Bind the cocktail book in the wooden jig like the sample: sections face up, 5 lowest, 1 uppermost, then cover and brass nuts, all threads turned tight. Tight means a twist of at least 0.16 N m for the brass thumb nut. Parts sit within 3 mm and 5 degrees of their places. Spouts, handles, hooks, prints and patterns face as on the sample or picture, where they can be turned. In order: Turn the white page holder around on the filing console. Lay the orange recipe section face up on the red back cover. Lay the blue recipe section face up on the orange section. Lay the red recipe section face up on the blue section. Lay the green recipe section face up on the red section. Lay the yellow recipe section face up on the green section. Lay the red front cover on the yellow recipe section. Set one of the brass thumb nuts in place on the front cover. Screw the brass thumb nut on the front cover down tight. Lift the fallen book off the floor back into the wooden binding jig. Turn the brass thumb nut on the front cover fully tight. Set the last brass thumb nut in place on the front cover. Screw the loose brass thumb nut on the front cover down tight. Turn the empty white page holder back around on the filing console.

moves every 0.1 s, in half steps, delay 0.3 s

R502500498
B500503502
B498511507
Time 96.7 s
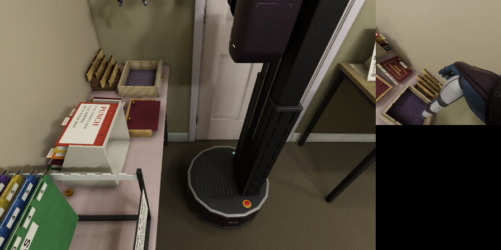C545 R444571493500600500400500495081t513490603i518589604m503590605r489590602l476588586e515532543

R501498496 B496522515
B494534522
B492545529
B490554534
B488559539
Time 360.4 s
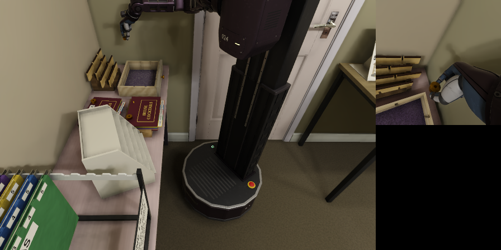C545 R417627545491598482430507571011t513523604i513555605m506538552r491535547l482535543e505583545

R499452496e498452500
R500456498e498456500
R500456498e498458500
R502458498e500460500
R501458496e500458498
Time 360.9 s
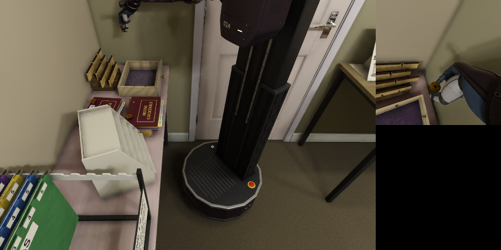C545 R417616544491598482430507571011t513523604i513555605m506538552r491535547l482535543e505572545

R502456498e500454498
R500450498e498450500
R500454498e498454500
R500456498e498458500
R502462498e500460498
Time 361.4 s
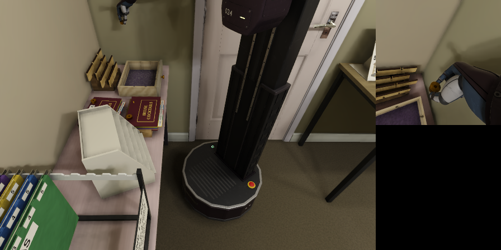C545 R417606545491598482430507571011t513523604i513555605m506538552r491535547l482535543e506562545

R502470498e500462498
Re498476498
hold
Rt503518494r500501499
hold
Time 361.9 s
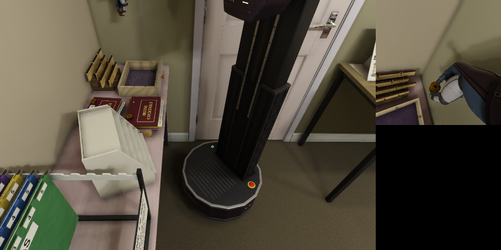C545 R417597545491598482430507571011t513523604i513555605m506538552r491535547l482535543e506552545

hold
R504502485500494502500
R506508475500486502500
R511518458498476502500t500518495
R515524443496468503500
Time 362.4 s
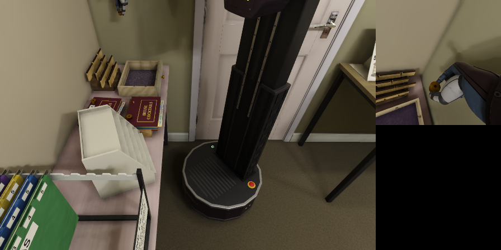C545 R417596545491598482430507571011t514523604i513555605m506538552r491536547l482535543e506551545

R520536422496466503500
R521542407496464503500
R526550397496466501500e507516495
R527552390496464501500e503516493
R526556388496466503500e498522488
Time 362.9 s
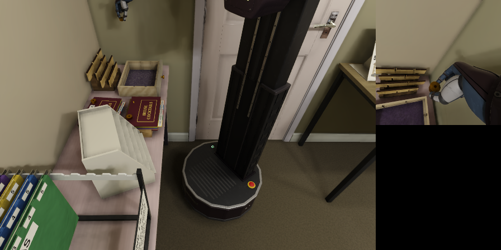C545 R420601534493598479417506556011t513523604i513555605m506538552r491536547l482535543e509553544

R526556388496466503500
R526558388496466503500
R525558391496464503500
R525562391494464503500
R525564393494466503500
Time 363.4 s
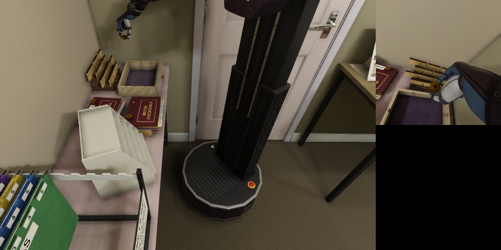C545 R426614509498597476405505531011t513523605i513555605m506538552r491536547l482535543e510559542

R525568395496466503500
R521568395496464503500
R522572397496464501500
R520574401496466501500
R518576412496466503500
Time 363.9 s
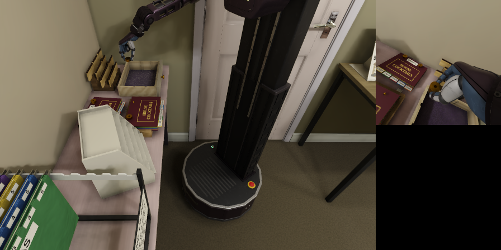C545 R432629484503596473400504502011t513523605i513555605m506538552r491536547l482535543e507569534

R514574423496466503500
R510566440496466503500
R505554457496470503500
R502538473498476502500
R499524484498482502500
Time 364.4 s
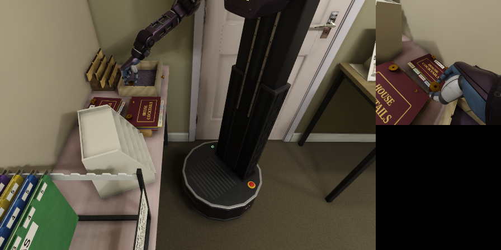C545 R437647462510595472404502474011t513523605i513555605m506538552r491536547l482535543e500579522

R501510492
hold
hold
R502498500
hold
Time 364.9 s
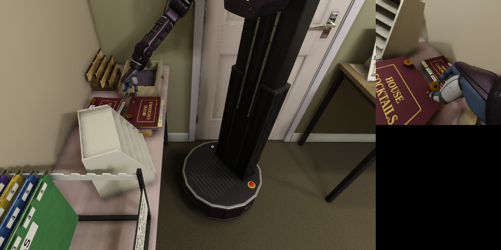C545 R437656455513595472410500456011t513523605i513555605m506538552r491536547l482535543e492578517

R502498500
R502498502
hold
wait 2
R505508491
R508516485
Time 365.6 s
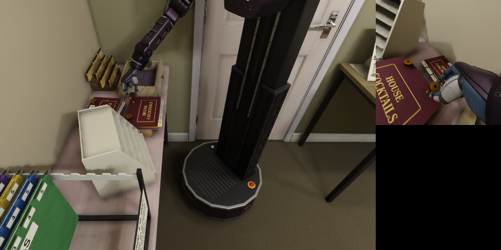C545 R437656456513595472410500456011t513523605i513555605m506538552r491536547l482535543e492578518

R506522487
R503518493
R500514498
R502508500
hold
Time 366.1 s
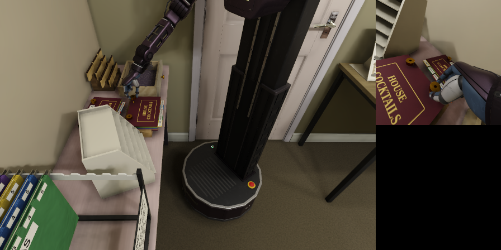C545 R438659454513595472410500456011t513523605i513555605m506538552r491536547l482535543e493580516

hold
hold
R501500496491498495500
R501502496484498490500
R496502503487500492500t500518494
hold
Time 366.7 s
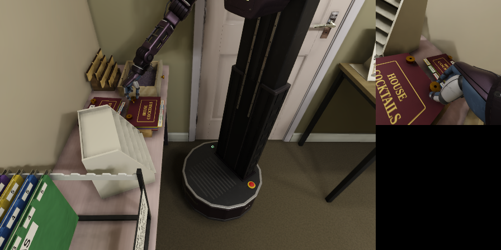C545 R438660454513595472410500456011t513523605i513555605m506538552r491536547l482535543e492580515

hold
hold
hold
hold
R501500496
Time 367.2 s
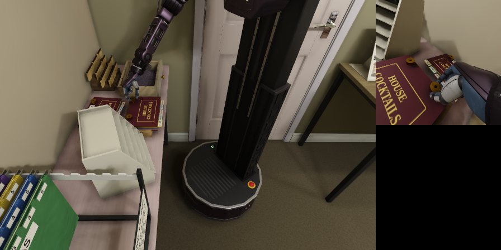C545 R438661454518592465410500456011t511523604i513555605m506538552r491536547l482535543e484575515

hold
R503498495
hold
Rt503518494
hold
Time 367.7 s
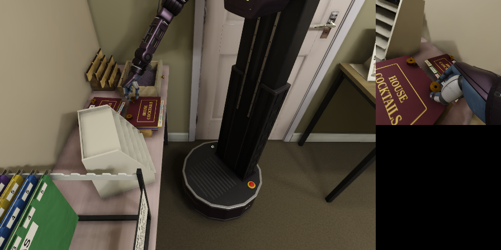C545 R438661454518592465410500456011t511523604i513555605m506538552r491536547l482535543e484575515

hold
hold
R500500500
R500502500
hold
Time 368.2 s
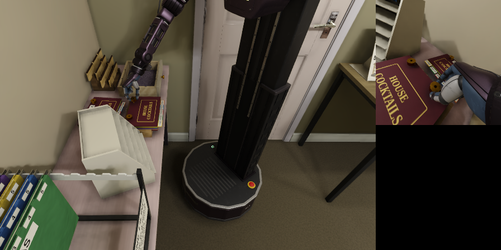C545 R438661453518592465410500456011t512523604i513555605m506538552r491536547l482535543e485576515

R502504498
hold
R504504497
hold
R504502497
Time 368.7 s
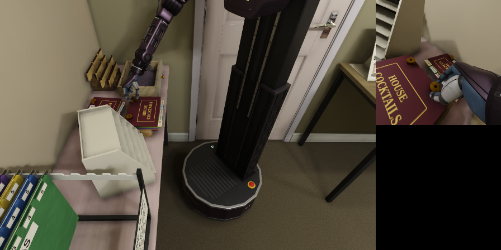C545 R438662454518592465410500456011t512523604i513555605m506538552r491536547l482535543e484575514

R502502498
hold
hold
R502498498
hold
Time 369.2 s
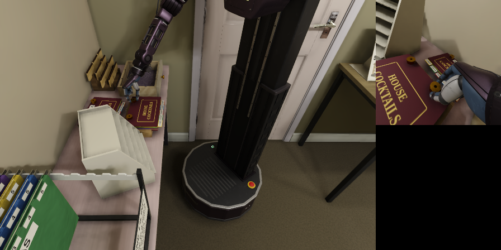C545 R438663454518592465410500456011t512523604i512555605m506538552r491536547l482535543e483575513

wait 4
Rt501511497i502490497
Rt500502500i500498500
Rt500498500i500502500
Rt500496500i500504500
Rt500496500i500504500
hold
Rm500499504r500500501l500499503
Ri500501500m500498506r500498505
R504498489502498502500m500499507r500499504
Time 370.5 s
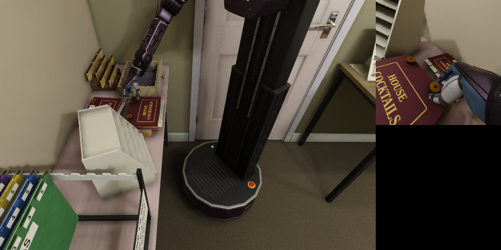C545 R438663454518592465410500456017t512519604i512559605m506538552r491536547l482535543e483575513

R506498487509498507500m499500505r500498504l501498503e554540497
R507498493518500509500m499500504r500498503l501499503e578554493
R505498503524502512500m500500502r500499503l501499502e577550489
R502496502529502514500m500500502l500500501
R501496496533502517500l500500501
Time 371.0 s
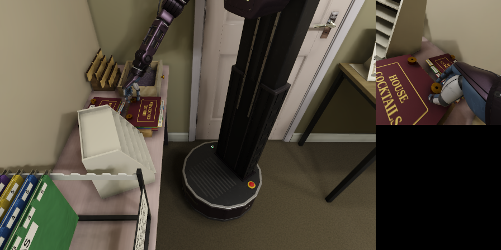C545 R438663452517593467411500455019t512518605i512561605m506537560r492534551l482533547e486578513

R503498493535502519500r500500501
R503498493535496519500
R501498494524476512500r500501501
R499498496511458506500
R498500502502464502500
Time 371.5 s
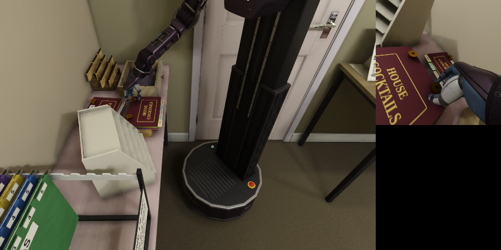C545 R439662453505599489410500456019t512518605i512561605m505536562r492533554l482532549e502589508

hold
hold
hold
R504498497500488500500t500504500i500496500
R502500498500486500500t501508499i501492499m500500499
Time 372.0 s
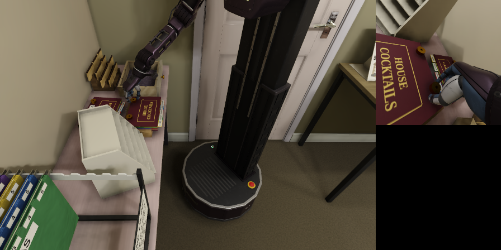C545 R439662453500600500421500439019t512518605i512561605m505536562r492534555l482532550e497586510

R500500498500524500500t500503500i500496500m500501500
R500500498500574500500t501510498i501490498m500500499r500500499
R502500500500612500500t501514497i502488497m500500497r500500497l501500498
R504500501502626500500t502511497i501491497e603566364
R504502501502630500500t502509498i500493498m500500497e554540374
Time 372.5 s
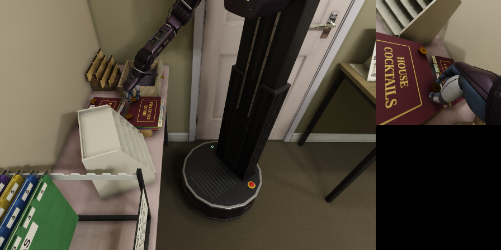C545 R439662453500600500422500438013t513521604i513557605m505536562r492534555l482532550e497586510

R502502502502628500500t502505499i500495499r500500498l500500499e502518402
R500500500502600502500t501501500i501497500m500500501r500501500e481506432
R500498500502558502500t500499500i501500500r500500501l500500501
R502498500502490502500t500497500i501502500e490496524
R502500500500426502500t500496500i500504500
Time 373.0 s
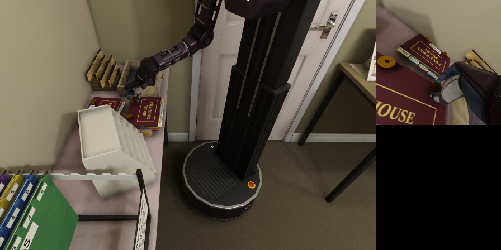C545 R439662453501600499404501529011t512523604i513557605m505537558r492534552l482532547e515599484

R502500500500386500500i500503500
R502500500500374500500m500500501r500500501e443450633
R501498496500370500500i499501500m500500502l500500501
R504500497500374500500t501504500i499497500m500500503r500500502l500500502
R502498500498402498500t502508499i500494499m500500501r500500501l500500501
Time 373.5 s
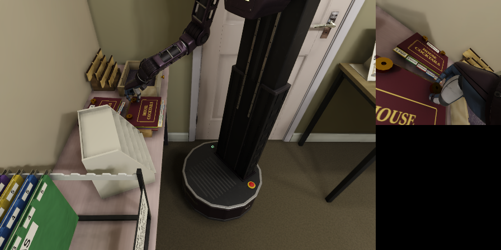C545 R439662453500600500401500514017t511519604i514560605m505537560r492534553l482532548e511597493

R501498504498444498500t501503500i500497500m500500501r500500501
R500498498498512498500t501509498i501492498m500500499e504502499
R501498496500572500500t500515496i502485496m500500497r500500497l501500498
R502498498500614500500t500516495
R500498502500628502500t502515496m500500497l501500498e605578396
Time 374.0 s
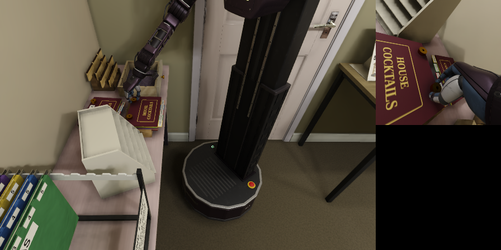C545 R439662453500600500424500435013t514522604i513557605m505536562r492534555l482532550e490581512

R500498502500630502500t503511497i501490497m500500497r500500498l501500498
R500498502502624502500t502508498i500492498m500500498e537538376
R502498502502598500500t500503499i500497499m500500501r500500499l500501500
R502498500502558500500t499499500i500501500r500500501l500500501
R502498500502488500500t499497500i501503500
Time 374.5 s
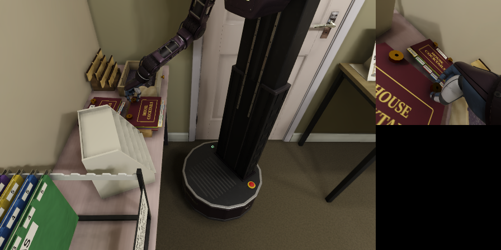C545 R439662453500600499400500509010t512523604i514556605m505536558r492534552l483532547e509596495

R502498500500426502500t499497500i500503500e489484581
R502498502500386502500
R502500500500372500500
R501500496500370500500m500500502r500500501l500500501
R503498493498374498500t501502500i499497500m500500504r500500503l500500503
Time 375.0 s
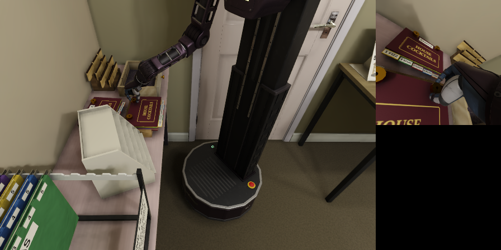C545 R439662453500600500406500533015t512520604i514559605m505536559r492534552l483532547e511597487

R502498500498402498500t502506499i500495499m500500503l500501502
R501498504498444500500t501502500i499498500e424442533
R502498500498510500500t501507499i501494499
R501498496500572500500t500517495i502484495m500500498r500500498l500500498
R502498500500614498500t502526491i504476491m500500497e612584429
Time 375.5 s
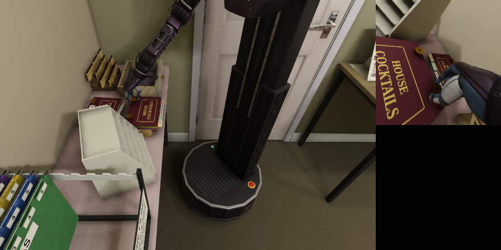C545 R439662452500600500420500441014t512521604i513557605m505536562r492534555l482532550e492583511

R502498502500628500500t503521493i502481493r500500497
R502498502500630502500t505519494i499482493m500500497l501500498e573562379
R502500500502624502500t505514496i496484494e539542376
R502500500502598500500t501506499i502493499m500500501l500501500
R502500500502558500500t497500499i506500500r500500501l499500501
